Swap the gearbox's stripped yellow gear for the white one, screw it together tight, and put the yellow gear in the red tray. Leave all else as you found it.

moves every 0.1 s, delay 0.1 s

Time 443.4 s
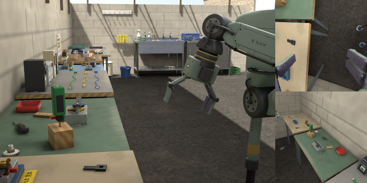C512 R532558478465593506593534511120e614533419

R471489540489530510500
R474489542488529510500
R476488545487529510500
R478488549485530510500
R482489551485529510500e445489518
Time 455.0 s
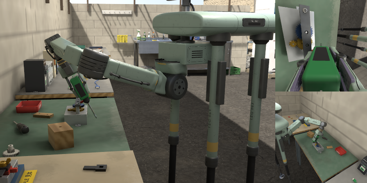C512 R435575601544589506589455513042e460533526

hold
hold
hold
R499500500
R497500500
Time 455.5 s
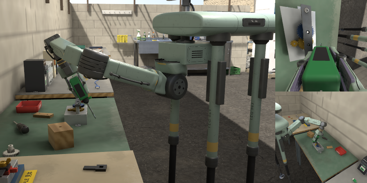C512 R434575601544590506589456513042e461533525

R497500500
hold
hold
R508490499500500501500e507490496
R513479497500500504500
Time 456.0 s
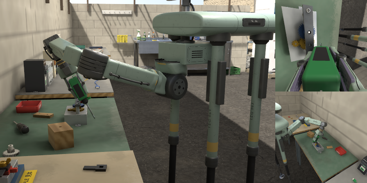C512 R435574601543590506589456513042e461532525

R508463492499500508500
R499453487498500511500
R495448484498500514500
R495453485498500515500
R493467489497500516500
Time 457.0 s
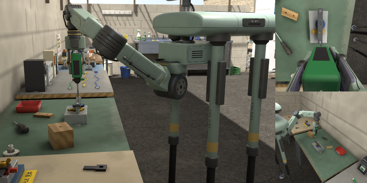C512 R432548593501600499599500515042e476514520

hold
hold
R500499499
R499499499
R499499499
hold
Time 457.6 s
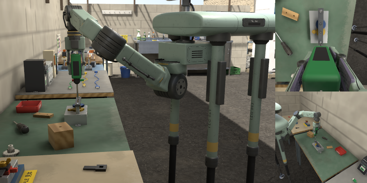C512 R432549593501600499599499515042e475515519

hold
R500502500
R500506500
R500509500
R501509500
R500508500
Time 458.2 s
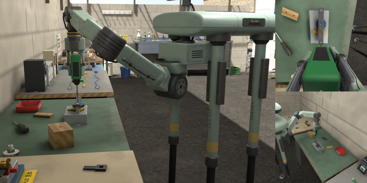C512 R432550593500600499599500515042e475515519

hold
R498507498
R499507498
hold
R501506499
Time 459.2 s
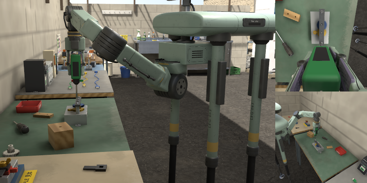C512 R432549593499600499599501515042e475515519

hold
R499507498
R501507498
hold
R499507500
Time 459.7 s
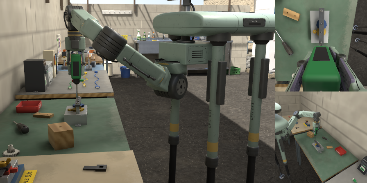C512 R432549593501600499599500515042e475515519

R499507498
hold
R501507500
R499507500
hold
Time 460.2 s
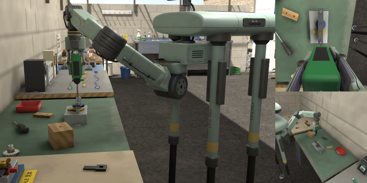C512 R432549593501600500599499514042e475515519

hold
R501507500
R499507500
hold
R499506500
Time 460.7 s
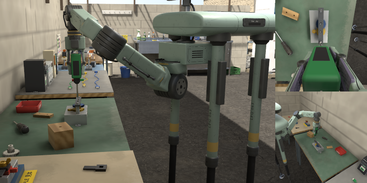C512 R432549593501600499599499515042e475515520

hold
hold
hold
hold
R499494503
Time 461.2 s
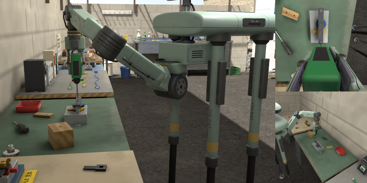C512 R432548593501600499599499515042e475515520

R498484509
R496484526e484497523
R495493543500500501500e473504533
R493500551e473501540
R493500552
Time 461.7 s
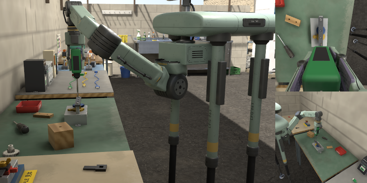C512 R430544606501600499599499515042e466514533

R494500549
R494502545
R496509529
R498514511
R500511501
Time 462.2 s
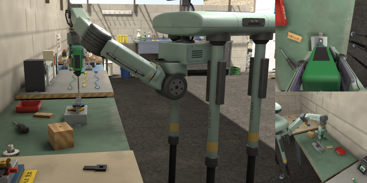C512 R427546627501600499599500515042e460513549

hold
R500499500
hold
hold
R500499501
R500499502
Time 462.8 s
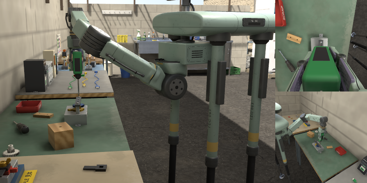C512 R427549628500600499599500515042e459514548

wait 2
R500499500
hold
R500500500
R500504500
R500508500
R500509500
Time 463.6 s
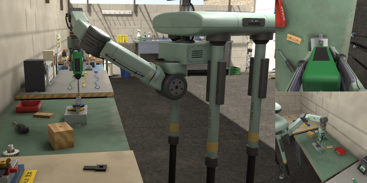C512 R426550628500600499599500515042e459515548

R500509500
hold
R499508500
R499507500
hold
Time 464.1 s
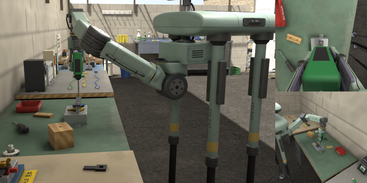C512 R427550628500600499599501515042e459515548

hold
hold
R499507500
hold
hold
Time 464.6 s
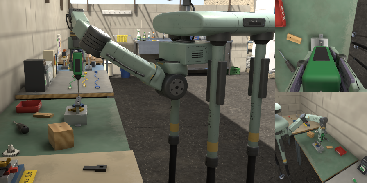C512 R427550628500600499599501515042e459515548

hold
R499507500
hold
hold
hold
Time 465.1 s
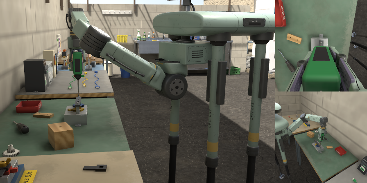C512 R427550628500600499599500515042e459515548

R499507500
hold
hold
hold
R500507500
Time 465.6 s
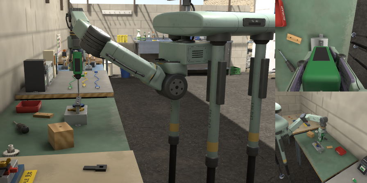C512 R427549628500600499599500515042e459514548

hold
hold
hold
R499507500
hold
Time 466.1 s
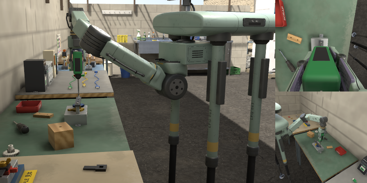C512 R427549628499600499599501515042e459514548

hold
hold
hold
hold
hold
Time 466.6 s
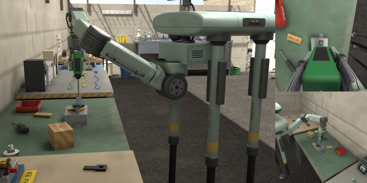C512 R427549628500600499599500515042e459514548

hold
hold
hold
hold
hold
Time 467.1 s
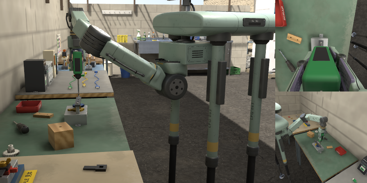C512 R427549628500600499599500515042e459514548

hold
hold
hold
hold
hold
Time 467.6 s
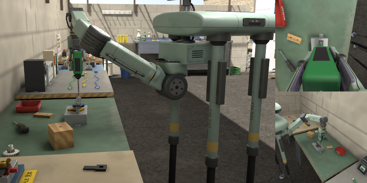C512 R427549628500600499599500515042e459514548

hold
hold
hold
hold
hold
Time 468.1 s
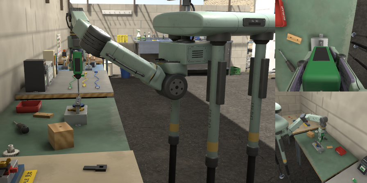C512 R427549628500600499599500515042e459514548

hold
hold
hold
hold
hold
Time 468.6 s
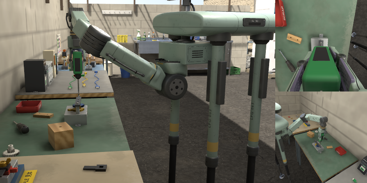C512 R427549628500600499599500515042e459514548

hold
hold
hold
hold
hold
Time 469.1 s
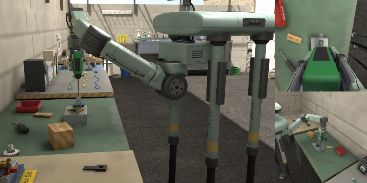C512 R427549628500600499599500515042e459514548

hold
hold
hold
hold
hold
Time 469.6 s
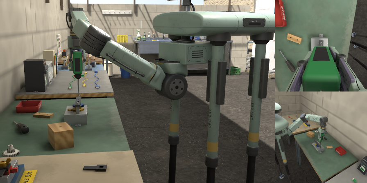C512 R427549628500600499599500515042e459514548

R499492499
R499477496
R500470482500498500500
R501475466500496500500
R500488454500496500500
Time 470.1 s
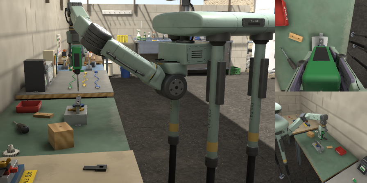C512 R426542625500600499599500516042e461511548

R500498450500495500500
R500503449499495500500
R500503449499495499500
R500504448499494499500
R500503448500494500500
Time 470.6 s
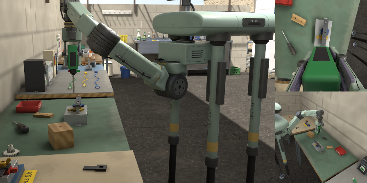C512 R426540598500600499597500525042e470513527

R500503450500495500500
R500503449499495499500
R500503449499495499500
R500503448499495500500
R500503448500494500500
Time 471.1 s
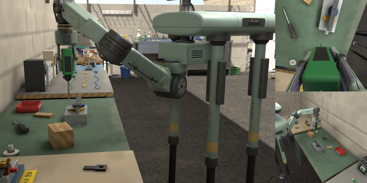C512 R427542570501600499594500535042e482518510

R500503448500494500500
R499503448499495500500e526503482
R499504451499495500500e528496487
R500510457499495500500e524501487
R501517464499496500500
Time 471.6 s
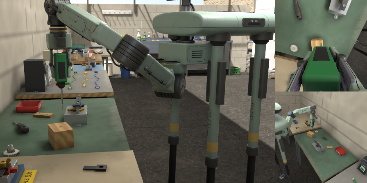C512 R426544542501600499590500544042e496521499

R500522479
R500522491500499500500
R500513498
hold
hold
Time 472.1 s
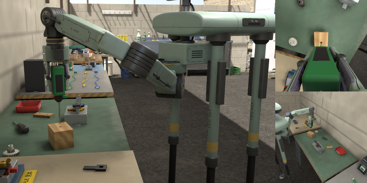C512 R427555531501600499588500548042e501527494

hold
hold
R500504500
R500510500
R500516500
R501519500
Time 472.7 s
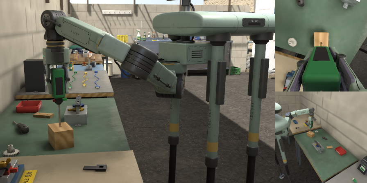C512 R427558531501600499588500548042e501528493

R501522500e506504496
R500525500e510498497
R500524500e508500497
R500521500
R500512500
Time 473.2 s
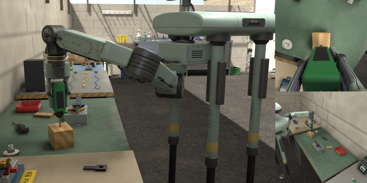C512 R427571531501600499588500548042e504530491

hold
hold
hold
R500499500500500500516
hold
hold
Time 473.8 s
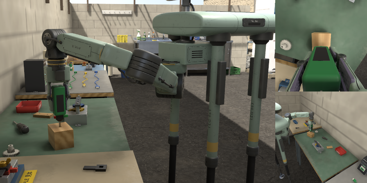C512 R427573531501600499588500548046e504531491

hold
R500501500
hold
R499499503
R493495514
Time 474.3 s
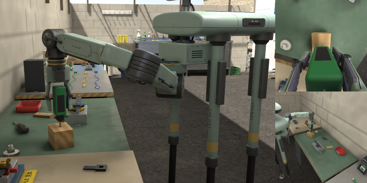C512 R427572532501600499588500548058e504531491

R487490526
R484488538500502502500
R486488545499505506482
R494492545499508510500
R502496541499511512500
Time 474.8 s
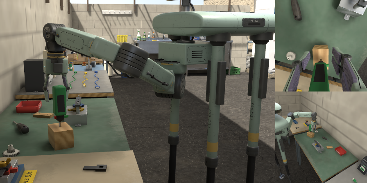C512 R420567549495600498590506543056e494527497

R505498538499512513500
R505499540500512514500
R506499544500512511500
R507500549499512508500e475509511
R507502552499509502500e464509519
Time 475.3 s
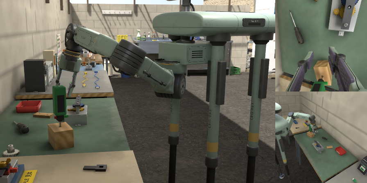C512 R423566575471596500594528520040e488526501

R508504551500505495500
R509505552500503489500
R509506551500502485500
R509511547499501484500
R508516542499500486500
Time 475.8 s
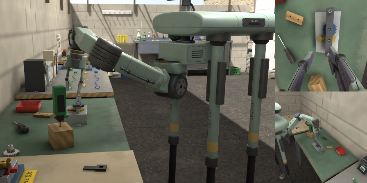C512 R427569600488599501598512514040e472524516

R505523527500500491500
R502528514501500495500
R501527504
R501523501500500500460
R500513500
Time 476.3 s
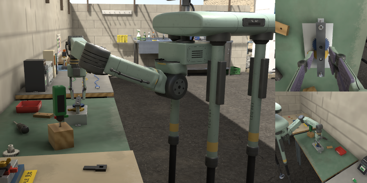C512 R429582611500600500599500514040e462529527

R500505500
R500501500
hold
hold
hold
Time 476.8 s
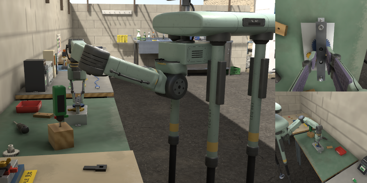C512 R429585611500600500599500514024e461530527

hold
R501493500
R501487500
R501485500
R499487502
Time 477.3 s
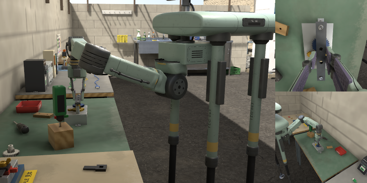C512 R429581611500600500599500514024e462528527

R497491516
R495497533
R493499545
R493499551
R493498553
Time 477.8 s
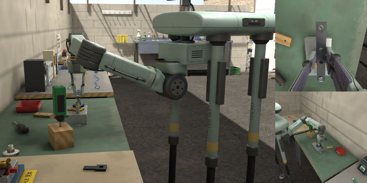C512 R427578626501600499599499514024e456526539

R493499554
R493502554
R493508550
R494524539
R496542526
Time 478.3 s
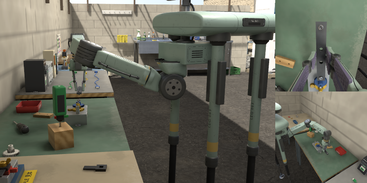C512 R423580654501600499599500514024e450527566

R498550513
R499549505
R500538501
R500527500
R500514499
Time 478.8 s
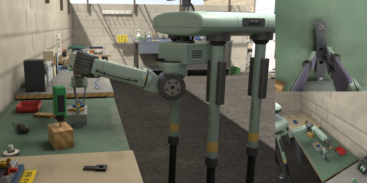C512 R422605659500600500599500514024e446540572

hold
hold
hold
R500500500500500500512
hold
hold
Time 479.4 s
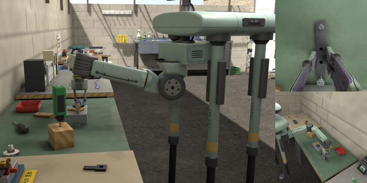C512 R422606659500600500599500514024e445540572

hold
hold
hold
R500492500
R500479500
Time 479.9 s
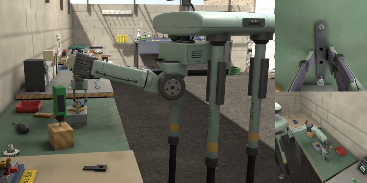C512 R422606659500600500599500514036e445540572

R500467495
R502463487
R503466476500500500503
R505472464
R505478457
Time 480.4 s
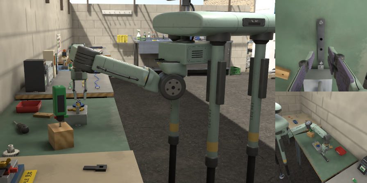C512 R423590653500600500599500514036e448532566

R506480454
R506481455
R506480454
R505485455
R505493457
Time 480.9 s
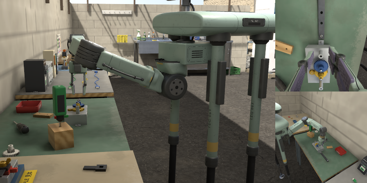C512 R426579629499600500599501514039e455526544

R504505466
R502518483
R501525494
R500525498
R500518500500500500461
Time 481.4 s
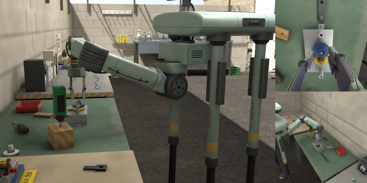C512 R428584615500600500599500514039e459529530

R500509500
hold
R500500500
hold
hold
